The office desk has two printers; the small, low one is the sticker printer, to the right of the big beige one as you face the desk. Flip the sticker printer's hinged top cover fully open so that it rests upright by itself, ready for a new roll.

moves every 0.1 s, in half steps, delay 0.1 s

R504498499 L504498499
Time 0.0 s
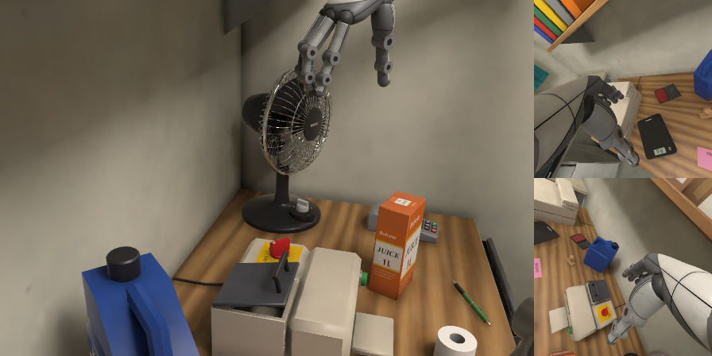C523 R529533405500600500412500453104t509490633i525612635m507613635r489613631e627465453 L534529280500600500588500547104t509510633i525388635m506387635r489387631e620485231

R501508494500502502500t501503501i500497501m500496500r500496500
R495522485499506506500t501507501i500493501m500493500r500493500
R489542474498512511500t502510500i500490500m500490500r500490500
R485560464496516513500t502511500i500490499m500489500r500490500
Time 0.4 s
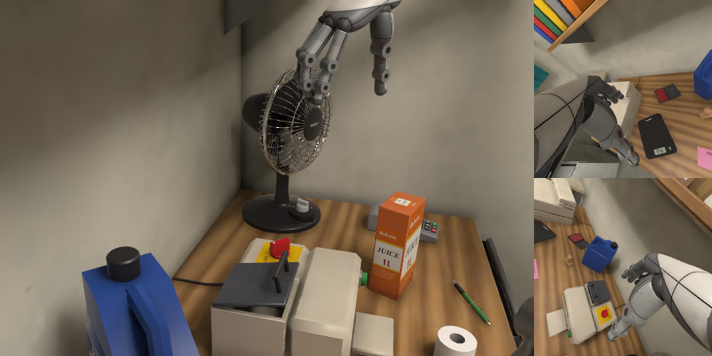C523 R527536403498600500410498456096t509495634i525606636m506607635r489608631e626464452 L534529280500600500588500547104t509510633i525388635m506387635r489387631e620485231

R481574457495518515500t502509500i500491499m500489500r500489500e450464443
R477580454495520517500t501504500i500496500m500495500r500495500e433456417
R480570463495516517500t501504500i500496500m500496500r500496500
R487546476496508511500t500505500i500496500m500499500
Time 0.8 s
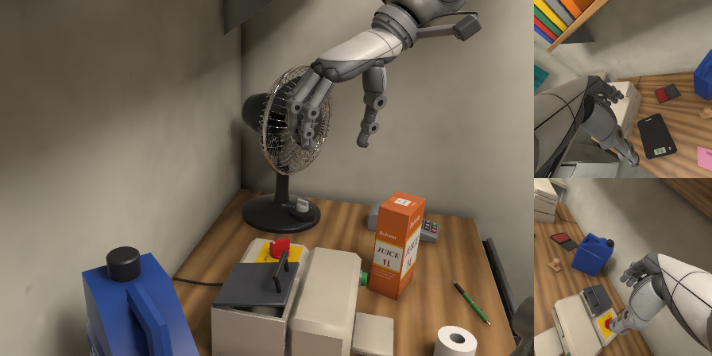C523 R523550395489599498406489467075t511505634i525597635m506596635r489597631e617457440 L534529280500600500588500547104t509510633i525388635m506387635r489387631e620485232

R493524477494504509500t501518499i500488500m500494499e466506490
R497518484498506509500t500501500i500499500m500499500e474516511
R499524496501510506500t499496500i500503500e475520517
R498526498503508504500e472522514
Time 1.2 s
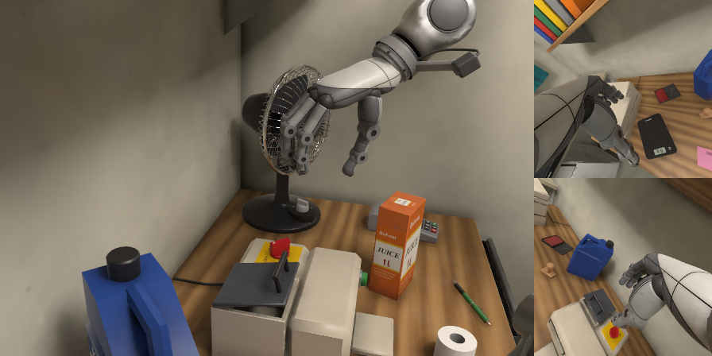C523 R520557390482598496406481472058t513516634i525589635m506592635r489595631e610456436 L534529280500600500588500547104t509510633i525388635m506387635r489387631e620485232

R494524491501506506500e469522508
R493530485500508508500e460530512
R485552474496512513500e431558524
R478576470495516515500e403584525
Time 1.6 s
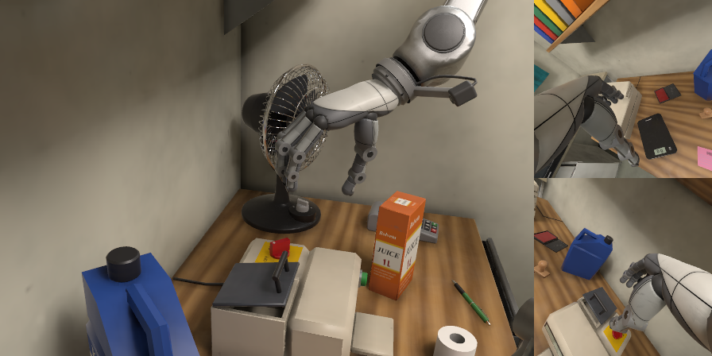C523 R518564388477597498405477478070t512508634i525594635m506594635r489595631e604461438 L534529280500600500588500547104t509510633i525388635m506387635r489387631e620485231

R474582472495518515500e400596520
R475576478497518517500
R477566484497518517500 L504498497
R479562486497516515500e429560471
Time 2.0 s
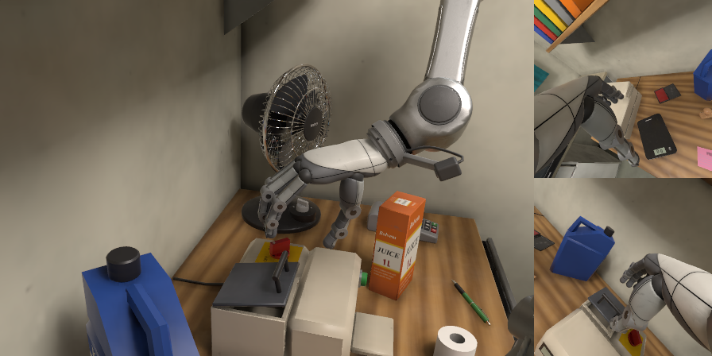C523 R512581383467594499406467491070t512508634i525594635m506594635r489595631e585478441 L534529280500600500588500547104t509510633i525388635m506387635r489387631e620485232

R484554489496512511500e442548467
R487542494496508509500e456532464
R491524496497504507500 L502498502
hold
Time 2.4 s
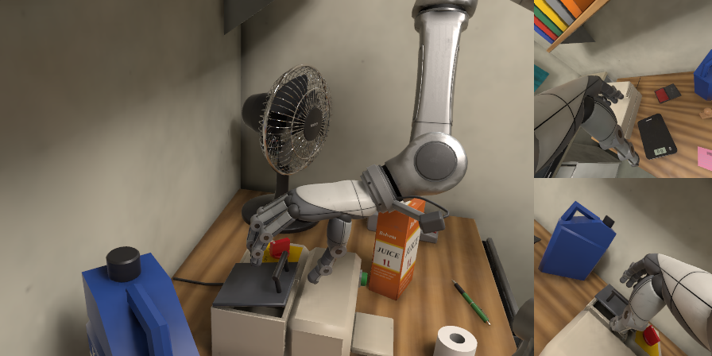C523 R507592381460592500408460500070t512508634i525594635m506594635r489595631e573487434 L534529280500600500588500547104t509510633i525388635m506387635r489387631e621485231

hold
hold
hold
hold
R504494499
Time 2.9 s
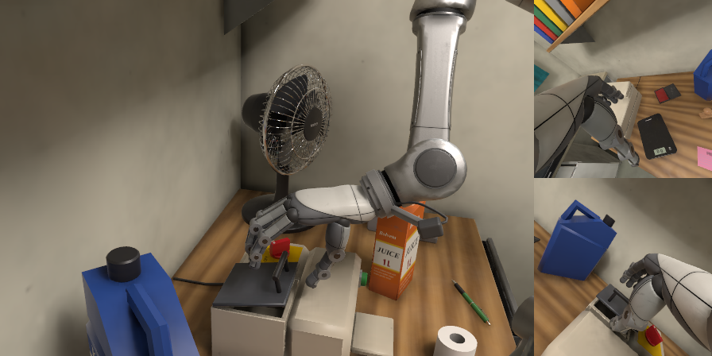C523 R507592381459591500409459500070t512508634i525594635m506594635r489595631e572488432 L534529280500600500588500547104t509510633i525388635m506387635r489387631e620485232

hold
hold
hold
R492514502
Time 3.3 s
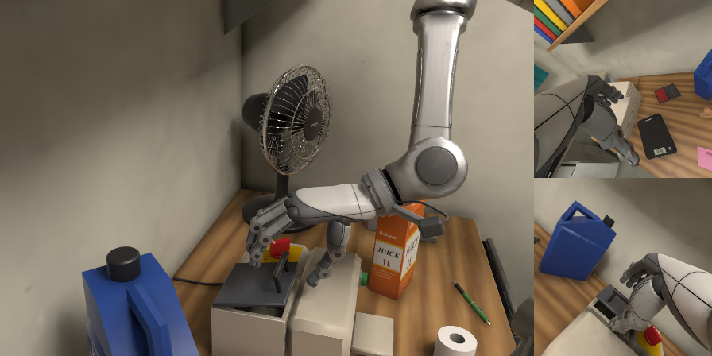C523 R507592381459591500409459500070t512508634i525594635m506594635r489595631e572488432 L534529280500600500588500547104t509510633i525388635m506387635r489387631e620485232

R481526506
R471522508
R467506509
R471486508
